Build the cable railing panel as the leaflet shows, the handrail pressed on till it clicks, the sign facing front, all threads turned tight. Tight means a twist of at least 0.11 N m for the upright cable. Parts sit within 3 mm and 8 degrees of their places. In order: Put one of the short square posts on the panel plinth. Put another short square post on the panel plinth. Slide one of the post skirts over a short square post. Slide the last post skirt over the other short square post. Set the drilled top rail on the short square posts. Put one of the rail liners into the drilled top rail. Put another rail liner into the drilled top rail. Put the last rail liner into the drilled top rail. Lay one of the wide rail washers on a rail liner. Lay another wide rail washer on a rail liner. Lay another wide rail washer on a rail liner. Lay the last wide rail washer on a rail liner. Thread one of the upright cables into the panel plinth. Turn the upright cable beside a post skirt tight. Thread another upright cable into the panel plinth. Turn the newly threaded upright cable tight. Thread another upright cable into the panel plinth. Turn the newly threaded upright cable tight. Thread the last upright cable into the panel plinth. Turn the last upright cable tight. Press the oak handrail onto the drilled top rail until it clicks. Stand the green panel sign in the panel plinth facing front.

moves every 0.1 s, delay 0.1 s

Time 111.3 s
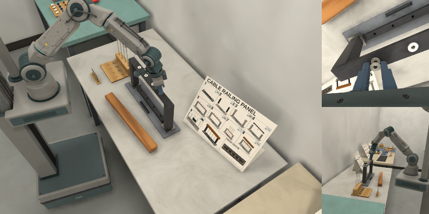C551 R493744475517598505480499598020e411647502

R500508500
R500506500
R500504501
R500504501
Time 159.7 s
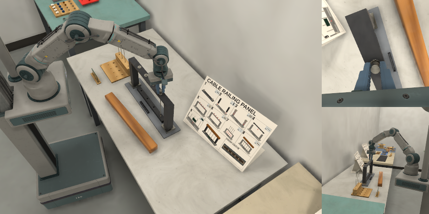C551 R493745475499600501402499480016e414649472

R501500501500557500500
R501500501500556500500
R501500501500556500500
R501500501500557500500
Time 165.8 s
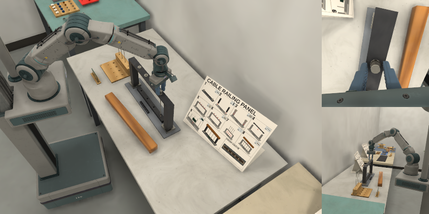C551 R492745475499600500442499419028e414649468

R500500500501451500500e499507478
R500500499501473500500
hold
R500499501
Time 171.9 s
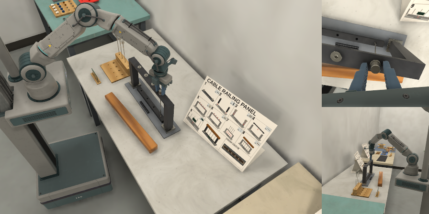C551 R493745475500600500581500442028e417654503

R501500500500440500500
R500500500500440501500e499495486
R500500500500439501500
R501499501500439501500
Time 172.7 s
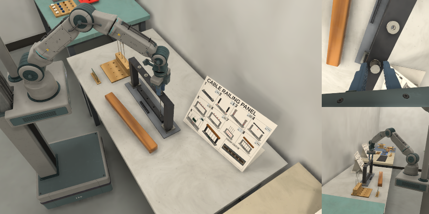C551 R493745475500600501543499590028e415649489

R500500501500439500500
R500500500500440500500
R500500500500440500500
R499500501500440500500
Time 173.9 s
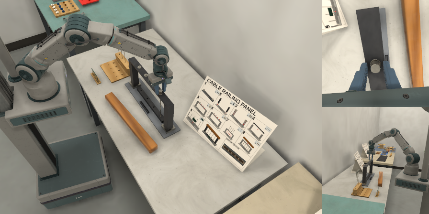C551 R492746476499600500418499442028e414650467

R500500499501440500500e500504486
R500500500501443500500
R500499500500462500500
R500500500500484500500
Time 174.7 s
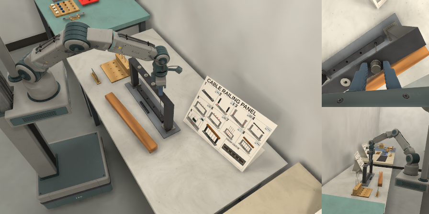C551 R492746476499600500505500400028e414652460

R500499500
hold
R500499501500503500500
R500499501500520500500
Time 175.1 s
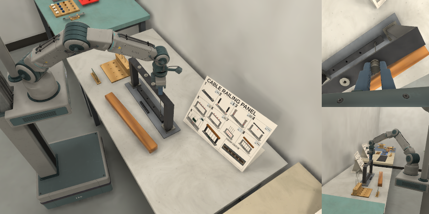C551 R492746475499600500505500400016e414652460

R500499501500541500500
R500499501500552500500
R500499501500554500500
R500499501500554500500
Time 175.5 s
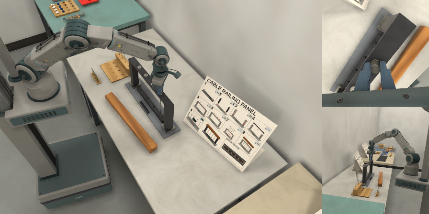C551 R492746475499600500458500409016e414650463

R500499501500555500500
R500499501500555500500
R500499501500555500500
R500499500500554500500
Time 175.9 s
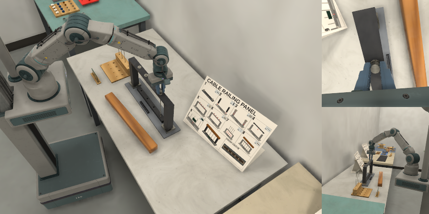C551 R492746475499600501406500466016e414649470

R500499500500554500500
R500499500500555500500
R500499500499555500500
R500499500499554500500
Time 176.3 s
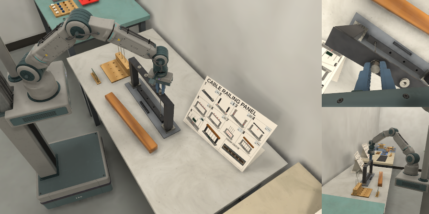C551 R493746475500600501410500543016e414648476

R500499500500554500500
R500499500500555500500
R500499500500555500500
R500499500500555500500
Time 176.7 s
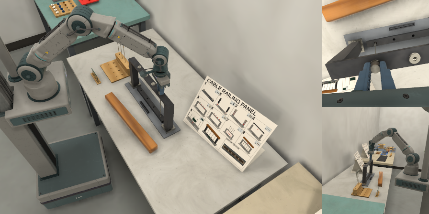C551 R493746475500600500467500594016e415648483

R500499500500554500500
R500499500500554500500
R500499500500555500500
R500499500499555500500
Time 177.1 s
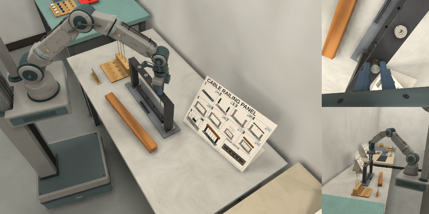C551 R493746475500600501544500590016e415649489

R500499500499554500500
R500499500499554500500
R500499500500555500500
R500499500500555500500
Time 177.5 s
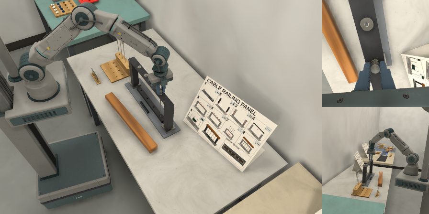C551 R493746475500600500595500532016e416651495

R500499500500555500500
R500500500499554500500
R500500500499553500500
R500500500499545500500
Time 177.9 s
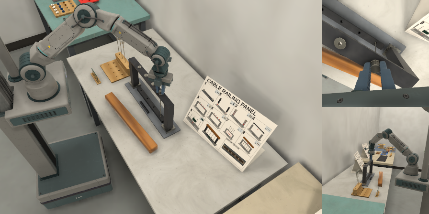C551 R493746475499600501589501455016e417654501

R500500500500535499500
R500500500500523499500
R500500500500515500500
R500500500500498500500
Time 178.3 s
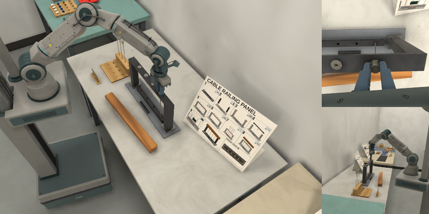C551 R493746475500600501555501417016e417656505

hold
hold
hold
hold
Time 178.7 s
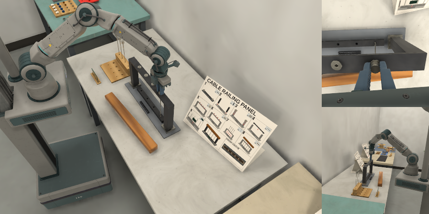C551 R493746475500600501556501417016e417656505

R500500500500505500500
R500500500500511500500
R500500500500514500500
R500500500500513500500
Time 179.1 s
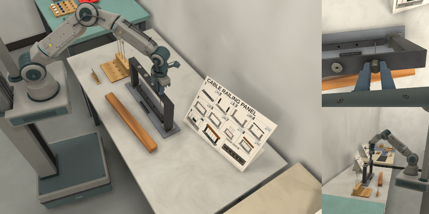C551 R493746475500600501548501412016e417656506

R500500500500508500500
hold
hold
R500500500500501500516
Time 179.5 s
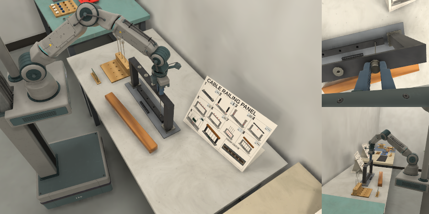C551 R493746475500600501540501408016e417657506

hold
hold
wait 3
R499487501500499500500
R498474504500496500500
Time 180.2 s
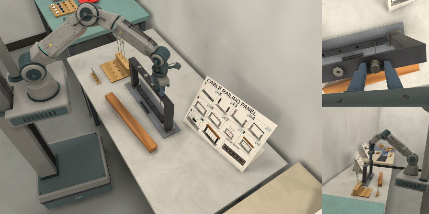C551 R493746475500600501539501408032e417657506

R491466519499483499500
R483467536499468500500
R477471549500458500500
R475476552500453500500
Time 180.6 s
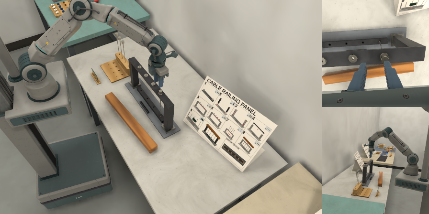C551 R489734483500600500560500420032e410648509

R473483554499451501500
R472489556499451501500
R471497557500451501500
R470503556500451501500
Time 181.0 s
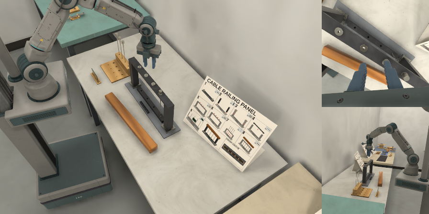C551 R477726505501600500597499477032e396637512

R470507556500451500500
R470509557500451500503
R470510556500452501500
R470510555500452501500
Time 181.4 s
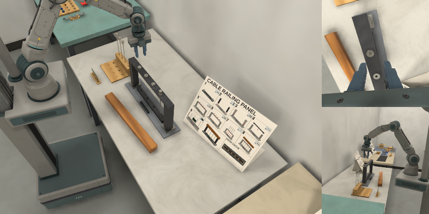C551 R464729528501600500588499547034e386632514

R470511555500452501500
R469511555500452501500
R468513555500452501500
R469514554500452500500
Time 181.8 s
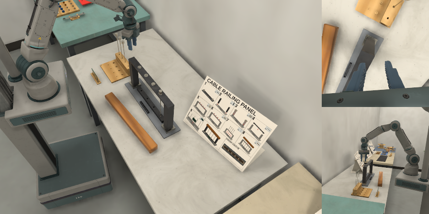C551 R451733551500600500537500593035e383632518

R469514553500452500500
R471512550500455501500
R476510541500464501500
R484507528500474500500
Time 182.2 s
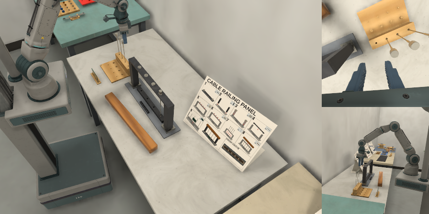C551 R438739573500600500470500595035e382635524

R492503514501486500500
R497501505
hold
hold
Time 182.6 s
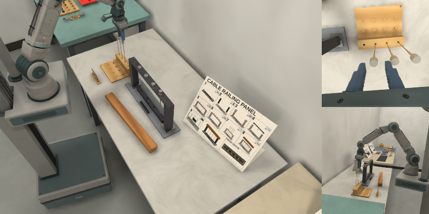C551 R434741580500600500448500585035e383636527

R502507499500500501500
R503515498501500502495e506507505
R503519498
R502517499
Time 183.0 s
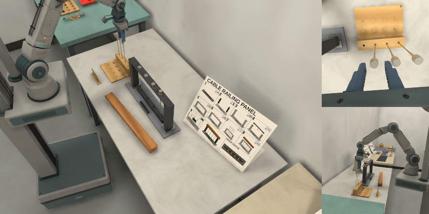C551 R434744580498600500447499585030e384638528

R501510499
hold
hold
R500499500500500500477
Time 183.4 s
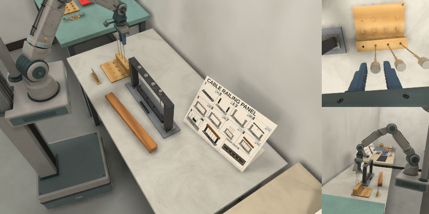C551 R435748580498600501448498585030e385640529

R500500500
hold
hold
hold
hold
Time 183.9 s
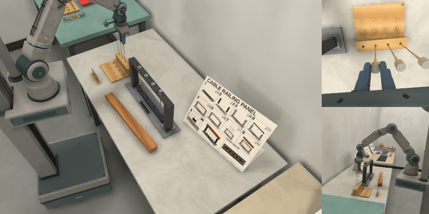C551 R435748580498600501448498585016e385640529

R500488500
R500473500
R501455499
R502444497500499500500
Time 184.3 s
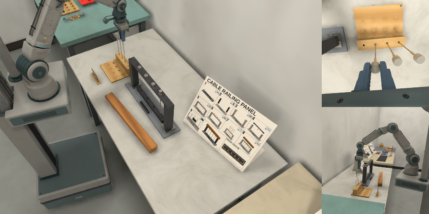C551 R435741580498600501448498585016e384638527

R510441490500491500500
R518444481500481500500
R526450472500473500500
R530455466499467500500
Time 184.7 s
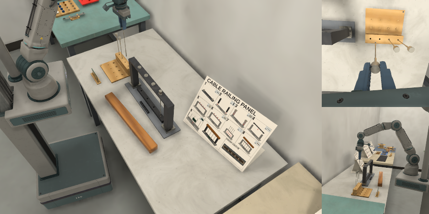C551 R440717575498600501433498574016e380631519

R533462461499462500500
R536466459500458500500
R537471456500456500500
R535474453500455499500
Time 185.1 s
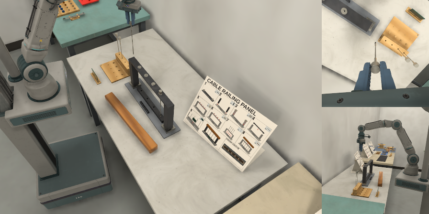C551 R454701559498600500404498527016e384629510

R532477450500456499500
R528477446500456499500
R525481443500456500500
R523484442500456500500
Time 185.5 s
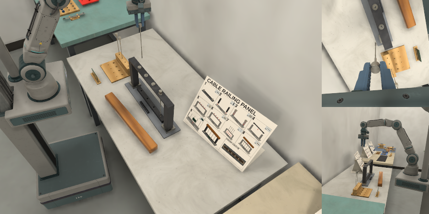C551 R467692538499600500407499464016e389629500

R520490440500456500500
R518494439500456500500
R516500439500456500500
R514505443500457500500
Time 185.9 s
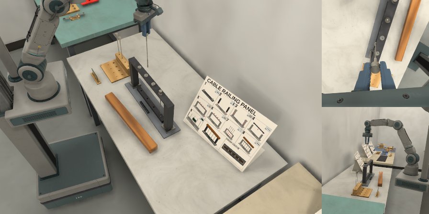C551 R476688513499600500446500416016e392630489

R510508454500465500500
R507506468500475499500
R503504484500487499500
R501501494500495500500
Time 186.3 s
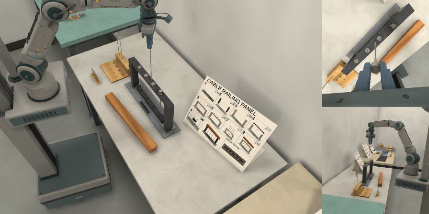C551 R480691496500600500488500401016e394631480

R500500500
hold
hold
hold
R503501495
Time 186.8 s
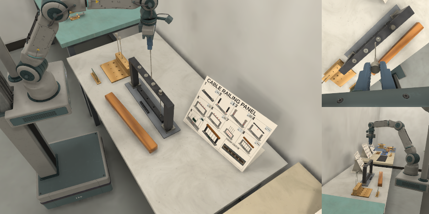C551 R480691495500600500490500400016e395631479

R505503490
R505506489
R504507493
R502505497
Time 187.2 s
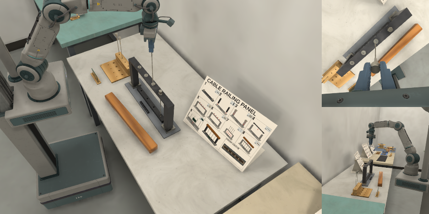C551 R482693492499600500490500400016e396632478

hold
hold
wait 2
R500502500
R500504500
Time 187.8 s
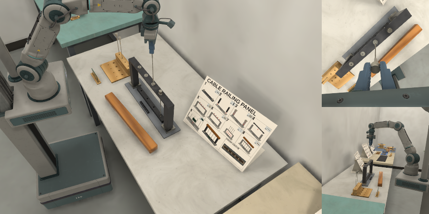C551 R482694492500600500490500400016e396632478

R500505500
R500505500
R500505500e500499503
R500505500
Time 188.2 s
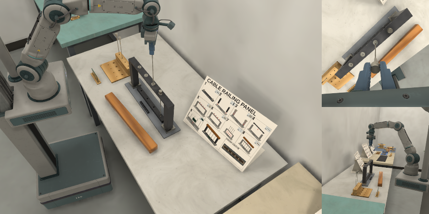C551 R483695492500600500490500400016e397632478

hold
hold
hold
R499510500
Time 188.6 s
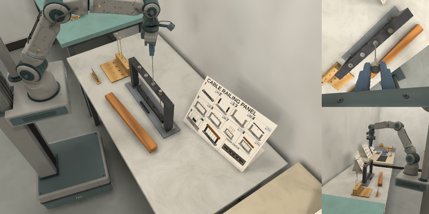C551 R483697492500600500490500400016e397632479

R499521500
R500529499
R500532499
R500539500
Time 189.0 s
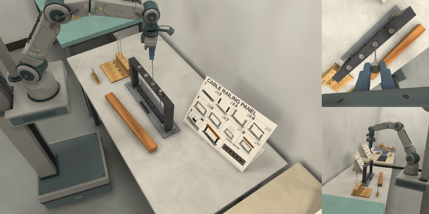C551 R482704492500600500490500400016e397632478

R500545500
R500548500
R500548500
R500541500
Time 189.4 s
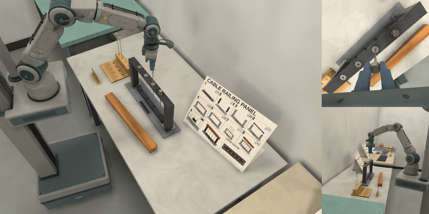C551 R483722492499600500490500401016e401635478

R499531500
R499516500
R499505500
hold
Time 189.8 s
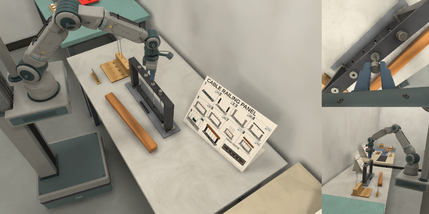C551 R482736491499600500490500401016e405639477

hold
R500506500
R500512500
R500516500
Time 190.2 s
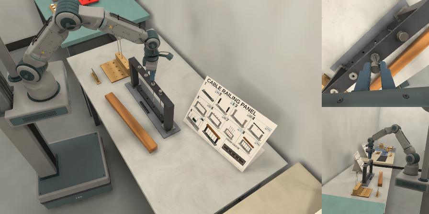C551 R482737491500600500490500401016e406639477

R500514500
R499509500
hold
hold
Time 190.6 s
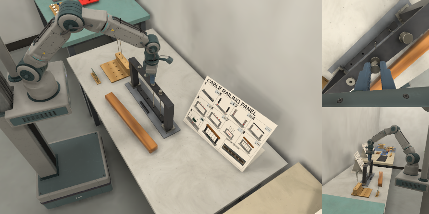C551 R482742491500600500490500401016e408641477

hold
R500500500
R500502500
R500504500
R500505500
R500505500
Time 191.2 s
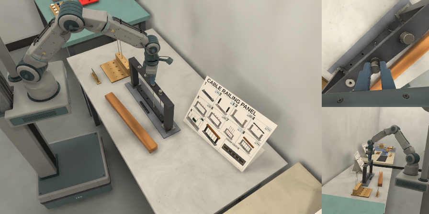C551 R482743491500600500490500401016e408641477

R500504500
R500504500
R500504500
R500500500
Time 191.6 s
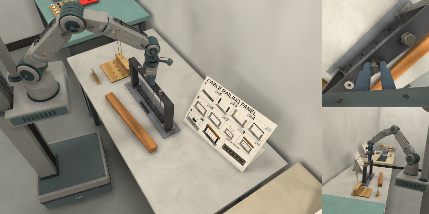C551 R482745491500600500490500401016e409642477

hold
hold
hold
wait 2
R500500501500522500500
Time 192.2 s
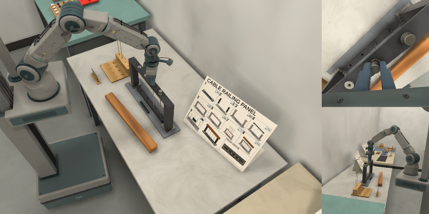C551 R482745491500600500490500401016e409642477

R500500501500544500500
R500500501500554500500
R500500501500554500500
R500500501500554500500
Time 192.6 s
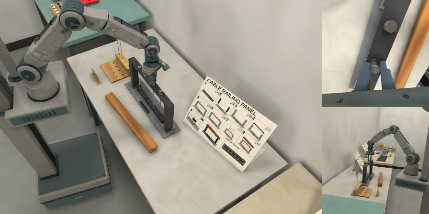C551 R483745491500600500436500424016e408641481

R500500501500554500500
R500500501500554500500
R500500501500555500500
R500500501500555500500
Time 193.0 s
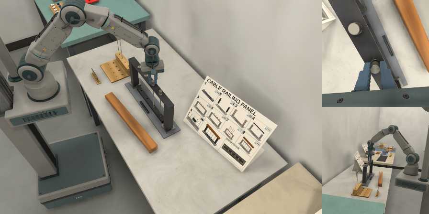C551 R483745492500600500400500491016e408641487

R500500501500554500500e500502520
R500500501500554500500
R501500501500554500500
R501500501500554500500
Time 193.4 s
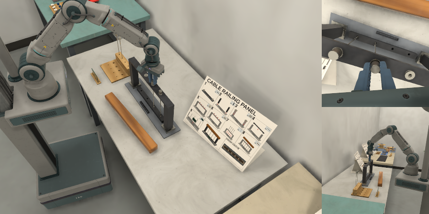C551 R483745492500600500424499565016e408642495

R501500500500554500500
R501500500500555500500
R501500500500555500500
R501500500500554500500
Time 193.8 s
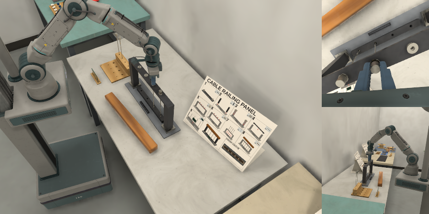C551 R483745491499600501493499600016e408644501

R500500500500554500500
R500500500500554500500e500508520
R500500500500552500500
R500500500499540500500
